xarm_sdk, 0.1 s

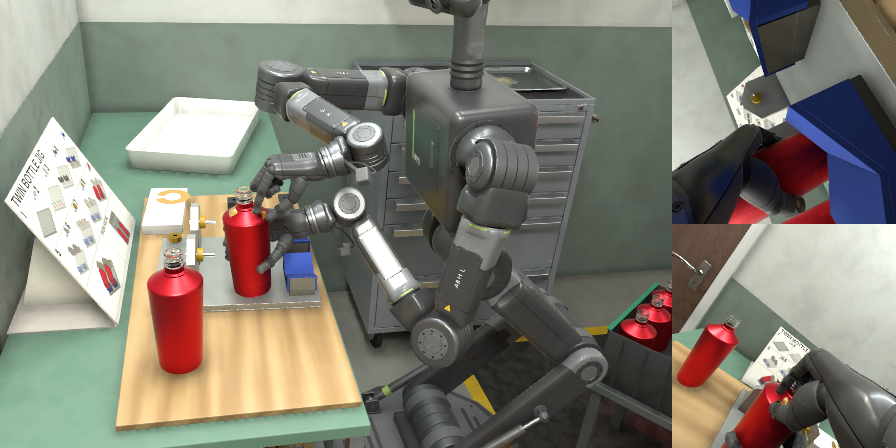R 428 103 216, 54 -2 -84, 84 -2 54, 7, tips 16 27 125, 17 54 126, 6 44 74, -10 40 66, -21 39 59. L 454 79 99, 74 58 -34, -60 80 5, 71, tips 15 -4 125, 22 -92 128, 5 -86 126, -13 -90 121, -28 -104 103. Base. Camera 554 1194 762, -21 -86 -46, -98 21 5
right.set_servo_cartesian([428.4, 102.9, 216.5, 147.2, 0.2, 88.7])
right.set_gripper_position(66)
right.move_thumb(16.4, 26.5, 124.9)
right.move_index(16.5, 54.3, 126.1)
right.move_middle(6.4, 43.6, 73.9)
right.move_ring(-9.7, 40.1, 66.2)
right.move_little(-21.0, 39.1, 59.4)
left.set_servo_cartesian([454.0, 78.8, 98.6, 171.1, 70.0, -151.4])
left.set_gripper_position(626)
left.move_thumb(15.4, -3.7, 125.3)
left.move_index(21.6, -92.4, 127.8)
left.move_middle(5.1, -86.4, 126.3)
left.move_ring(-12.6, -89.7, 121.4)
left.move_little(-28.2, -103.9, 102.5)
base.move(0.0, 0.0, 0.0)

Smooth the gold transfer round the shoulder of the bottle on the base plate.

right.set_servo_cartesian([427.8, 101.3, 216.4, 147.1, 0.3, 88.7])
right.set_gripper_position(25)
right.move_thumb(14.8, 28.4, 124.6)
right.move_index(17.5, 48.3, 124.1)
right.move_middle(6.3, 43.6, 73.6)
right.move_ring(-9.7, 40.1, 66.1)
right.move_little(-21.2, 39.5, 59.0)
left.set_servo_cartesian([453.5, 78.8, 99.8, 172.3, 70.0, -150.3])
left.set_gripper_position(483)
left.move_thumb(16.4, -53.7, 116.3)
left.move_index(20.6, -67.4, 127.8)
left.move_middle(4.9, -65.1, 122.1)
left.move_ring(-12.6, -89.5, 121.4)
left.move_little(-28.3, -100.6, 104.2)
